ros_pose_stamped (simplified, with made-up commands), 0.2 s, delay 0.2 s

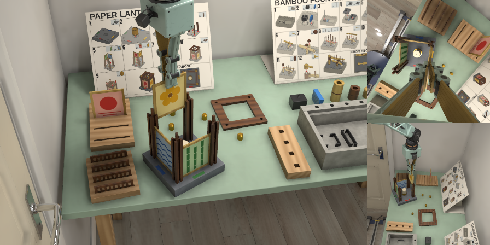R 659 -446 285, -1 0 -100, 43 -90 0, 4. Base. Camera 774 563 1019, -11 -74 -66, -99 16 -1
pose: {position: {x: 0.6594, y: -0.4461, z: 0.2854}, orientation: {x: -0.975, y: -0.221, z: 0.003, w: 0.001}}
gripper: {position: 0.0035}
base: {forward: 0.0000, left: 0.0000, turn_left: 0.000}

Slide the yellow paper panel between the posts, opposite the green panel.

pose: {position: {x: 0.6595, y: -0.4460, z: 0.2260}, orientation: {x: -0.975, y: -0.221, z: 0.002, w: 0.000}}
gripper: {position: 0.0000}
base: {forward: -0.0001, left: 0.0000, turn_left: 0.000}
